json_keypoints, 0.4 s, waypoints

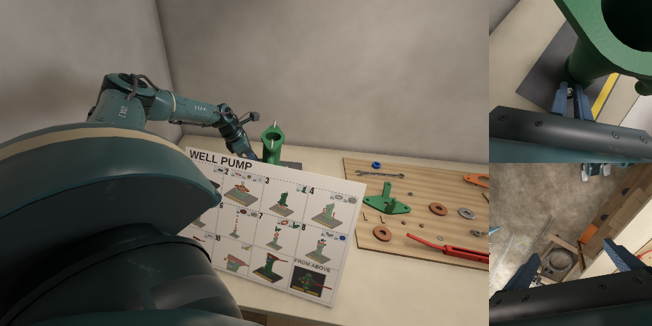R 357 -382 429, 0 0 -100, 0 100 0, 110. L 481 572 94, 47 -22 -86, -42 -91 0, 12. Base. Head 54 40. Camera 79 69 617, 45 62 -64, 81 -58 0
{"right": {"points": [356.7, -382.2, 548.7, 356.8, -447.2, 428.6, 356.7, -317.2, 428.7]}, "left": {"points": [424.9, 597.9, 196.5, 474.5, 557.1, 93.9, 487.9, 586.4, 93.8]}, "base": [0.0, 0.0, 0.000], "head": [0.949, 0.700]}

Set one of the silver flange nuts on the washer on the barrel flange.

{"right": {"points": [356.7, -382.3, 548.7, 356.7, -447.3, 428.6, 356.7, -317.3, 428.7]}, "left": {"points": [425.1, 597.2, 189.6, 475.5, 558.2, 86.9, 487.2, 583.6, 86.8]}, "base": [-0.1, 0.0, 0.000], "head": [0.947, 0.700]}
